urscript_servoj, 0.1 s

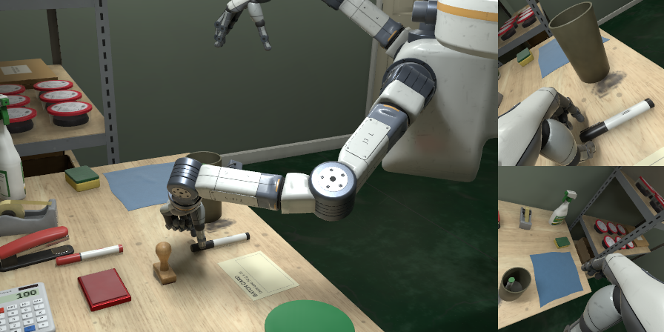R joints 123 6 -79 80 -95 99 -107, 438 63 399, 0 0 -100, 100 0 0, 96, tips 15 -12 123, 21 106 124, 4 106 125, -13 107 122, -28 104 102. L joints 28 55 -19 71 93 -77 -50, 444 325 34, -15 -15 -98, -70 72 0, 20, tips 15 -22 124, 16 -71 125, 6 -43 74, -10 -41 66, -21 -39 59. Torso joints 655. Camera 12 1280 624, 29 -88 -38, -95 -32 2
servoj([2.1516, 0.1013, -1.3868, 1.3958, -1.6662, 1.7339, -1.8603]) # right
rq_move(0) # right
set_thumb([0.015, -0.012, 0.123]) # right
set_index([0.021, 0.106, 0.124]) # right
set_middle([0.004, 0.106, 0.125]) # right
set_ring([-0.013, 0.107, 0.122]) # right
set_little([-0.028, 0.104, 0.102]) # right
servoj([0.4942, 0.9549, -0.3332, 1.2453, 1.6190, -1.3458, -0.8697]) # left
rq_move(202) # left
set_thumb([0.015, -0.022, 0.124]) # left
set_index([0.016, -0.071, 0.125]) # left
set_middle([0.006, -0.043, 0.074]) # left
set_ring([-0.010, -0.041, 0.066]) # left
set_little([-0.021, -0.039, 0.059]) # left
set_torso([0.655])

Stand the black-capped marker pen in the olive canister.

servoj([0.4818, 0.9358, -0.3380, 1.2177, 1.6081, -1.3250, -0.8928]) # left
rq_move(219) # left
set_thumb([0.015, -0.027, 0.124]) # left
set_index([0.016, -0.068, 0.125]) # left
set_little([-0.021, -0.040, 0.059]) # left
